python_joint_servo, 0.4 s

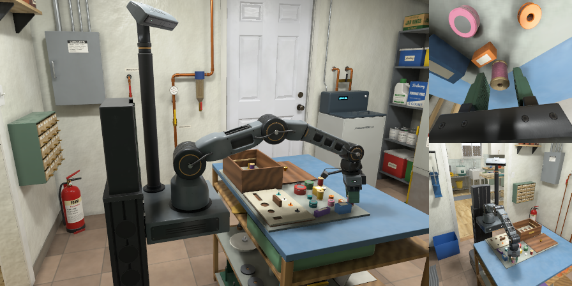R joints 7 65 49 -4 59 25, 699 -86 45, 12 -7 -99, 49 87 0, 41. Torso joints 470. Base. Camera -107 -965 561, 25 93 -26, 96 -26 -1
arm.servo_j([0.116, 1.132, 0.856, -0.070, 1.026, 0.434])
arm.gripper.move(0.041)
torso.move(0.470)
base.move(0.000, 0.000, 0.000)

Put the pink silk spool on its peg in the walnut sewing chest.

arm.gripper.move(0.001)
